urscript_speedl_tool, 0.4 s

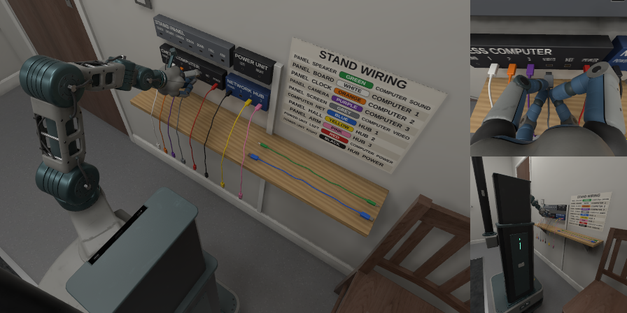R -177 767 930, 43 63 65, 34 56 -76, 8, tips 0 -14 157, 21 0 125, 0 14 160, -14 0 160. Base. Camera 1693, 0 80 61, 100 0 0

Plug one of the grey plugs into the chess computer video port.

speedl(in_tool([0.010, -0.009, 0.017, -0.03, 0.00, 0.02]), a=5)
rq_move(255)
set_thumb([0.000, 0.000, 0.000])
set_index([0.000, 0.000, 0.000])
set_middle([0.000, 0.000, 0.000])
set_ring([0.000, 0.000, 0.000])
set_base([0.000, 0.000, 0.000])
